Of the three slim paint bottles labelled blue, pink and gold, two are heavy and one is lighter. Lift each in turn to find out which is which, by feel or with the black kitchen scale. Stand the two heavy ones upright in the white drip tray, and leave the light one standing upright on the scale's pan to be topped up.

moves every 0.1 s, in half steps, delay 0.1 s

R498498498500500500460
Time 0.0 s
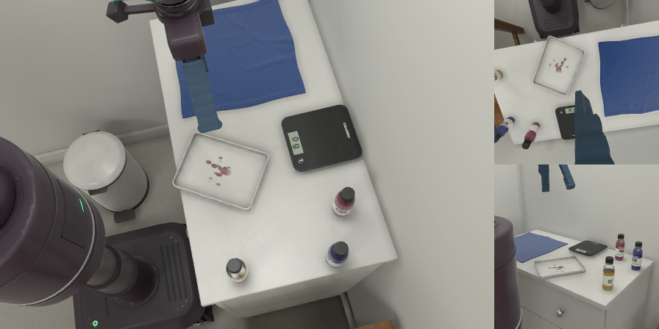C569 R466682365499600499478500597116e428566339

R511506491500502496460
R528520481503502490460
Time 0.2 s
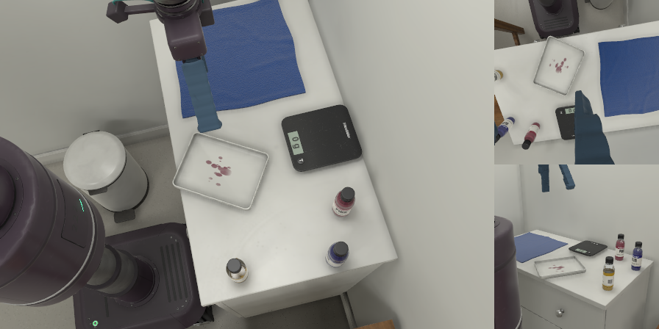C569 R467683365500600499478501598103e429567339

R548536470506504483460
R561548461505508476478
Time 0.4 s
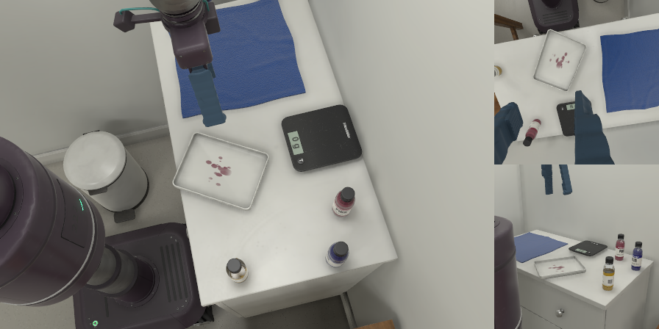C569 R472687362505600501479500598063e430568337

R570556454505510472500
R574556455506510466500
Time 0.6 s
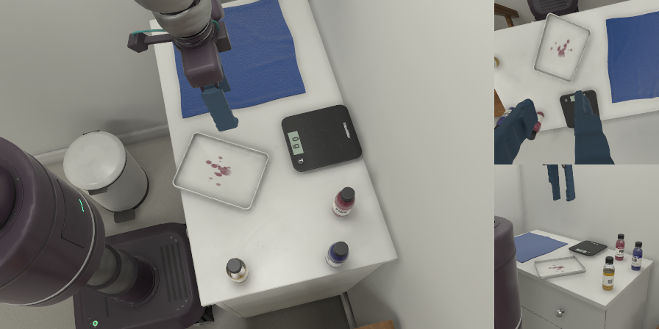C569 R480694357514599503483500598061e433572336

R574554453504510464500
R572554452505510462500
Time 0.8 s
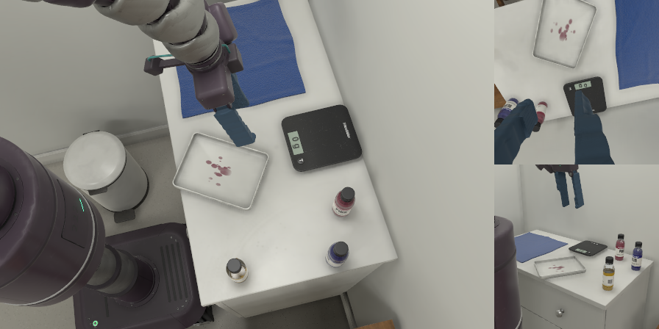C569 R488701352526597504486500599061e435576336

R574556453505512462500
R572556452503512460500
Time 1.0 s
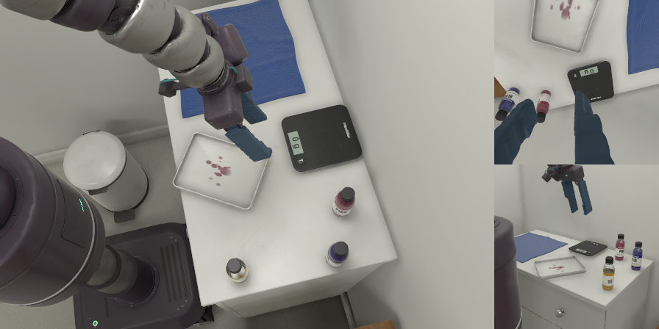C569 R494705349535594504489500599061e436579336

R572556452503512460500
R572554452503512462500
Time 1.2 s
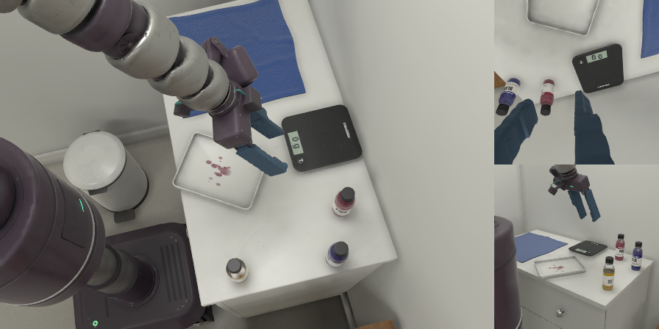C569 R505714343550587503494500600061e440591341

R572552452500510464500
R570554452500510466500e525618547
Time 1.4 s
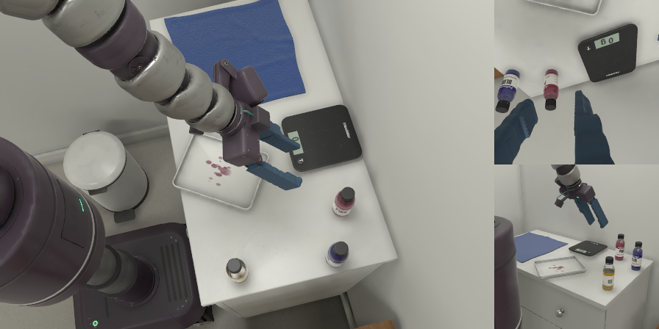C569 R511718339557582502497499600061e442596343

R562550457500508470500
R553540462499508474500
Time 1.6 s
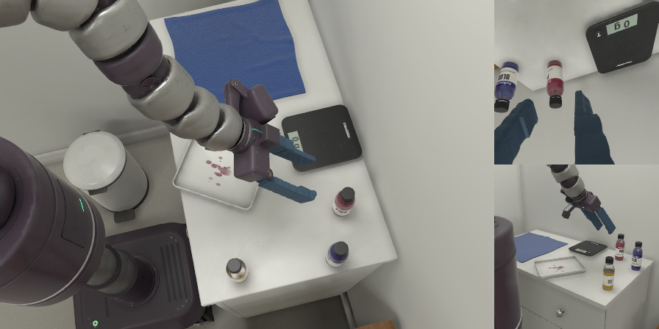C569 R521726333567574500500499600061e447613348

R531526474
R509508489499502492500
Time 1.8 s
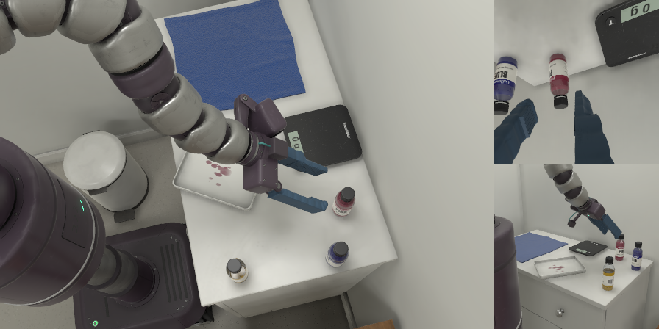C569 R525729330571570499502500600061e449621349

hold
hold
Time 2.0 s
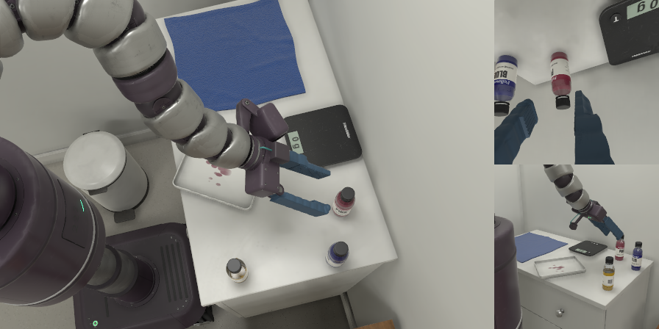C569 R525729330572569499502500600061e449622349

hold
hold
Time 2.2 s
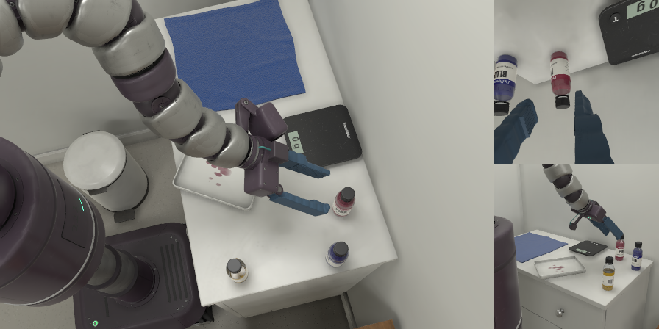C569 R525729330573569498502500600061e448622350

hold
R497496496
hold
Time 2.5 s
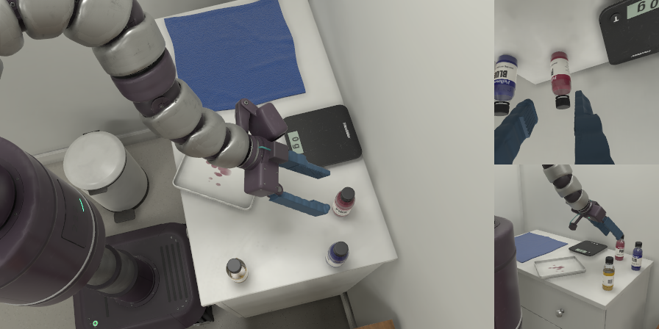C569 R525729330573569498503500600061e448622350

hold
hold
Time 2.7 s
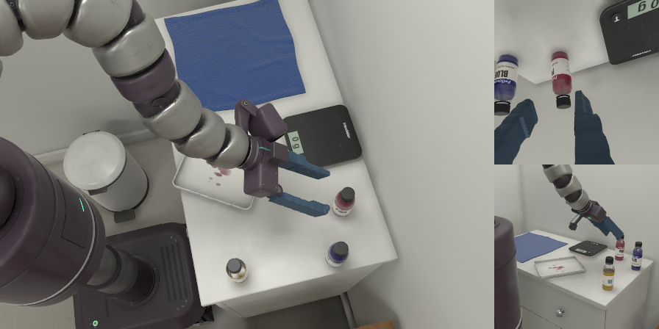C569 R525729329573569498503500600061e448622350

R512516497
R527538495
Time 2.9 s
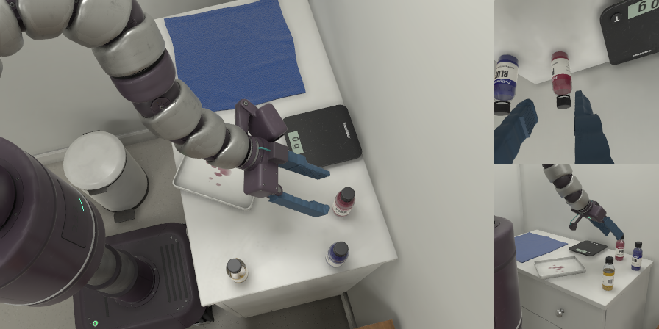C569 R525729329573569498503500600061e448622350

R541552495
R545558495
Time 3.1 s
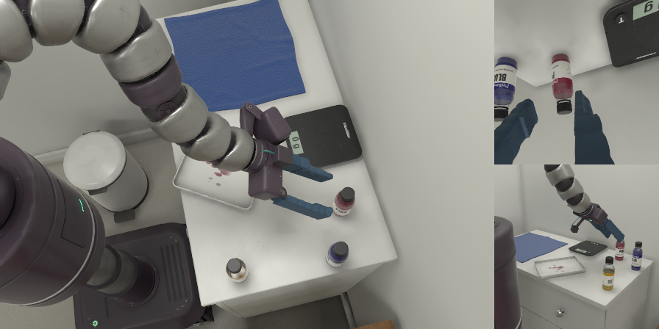C569 R528734329572569498503500600061e451626349

R541558495
R535548496
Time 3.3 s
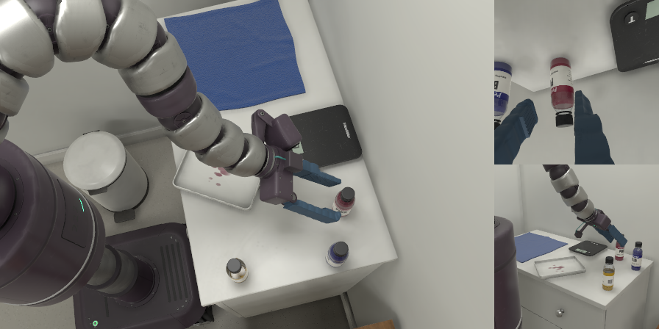C569 R534742328572569497503501600061e456636346

R527538497
R519526496
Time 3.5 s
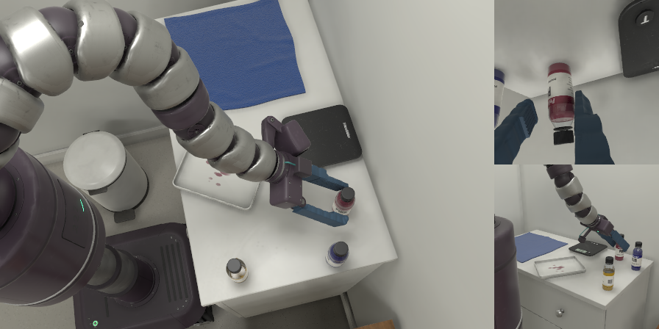C569 R537747328572569497503501600061e458639344

R510510499
hold
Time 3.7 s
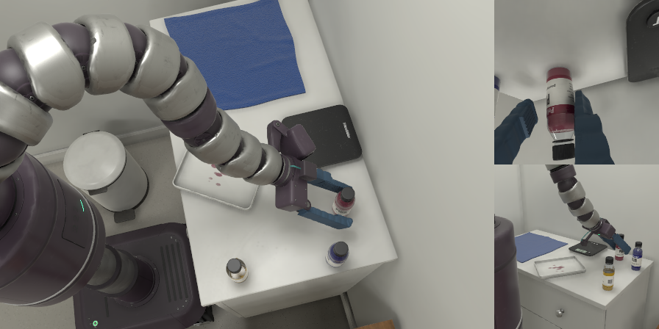C569 R539750328572569497503500600061e460642342

hold
R498498502500500498460
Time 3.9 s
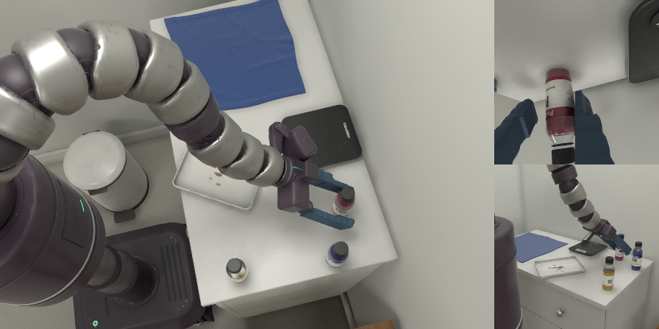C569 R540751328573569498503500600061e460642341

R500498500500500500460
R498496500500500500460
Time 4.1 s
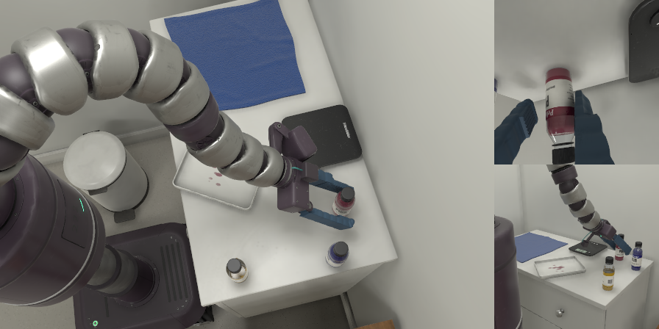C569 R540751328573568498503500600060e460643341

R498496500500500500460
R498496500500500500490
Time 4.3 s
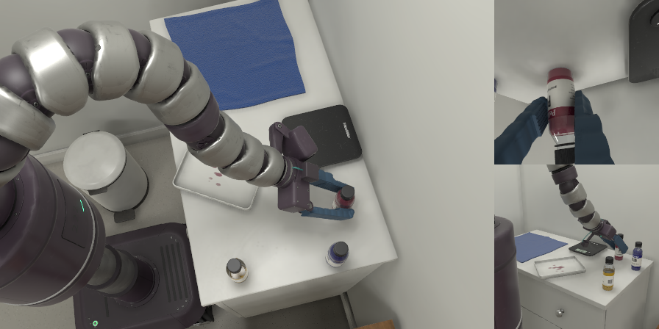C569 R540751328573569498503500600039e460643341

R498496500500500500490
R498494500500500498490
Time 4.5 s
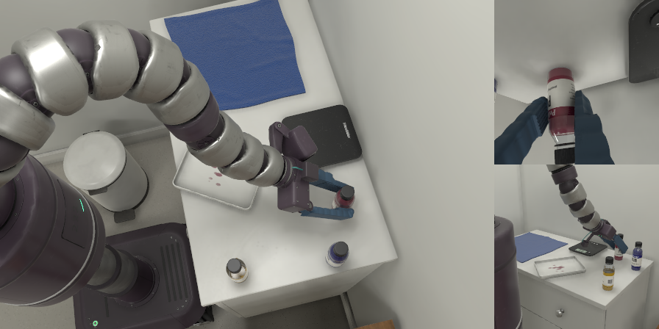C569 R540751328573569498503500600039e460642341

R498482500
R498468500
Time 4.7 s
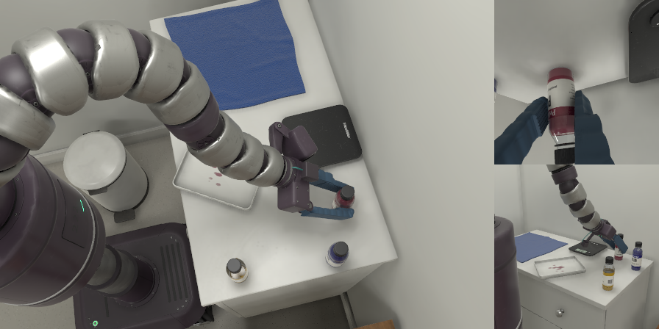C569 R540751328573568498503500600039e460643341

R498454500
R498444500
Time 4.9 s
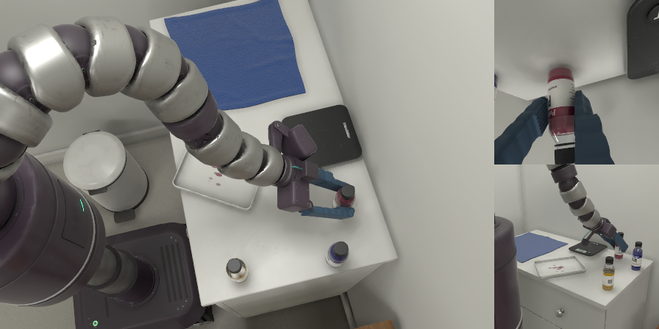C569 R540747328573568498503500600039e459638342

R500458500
hold
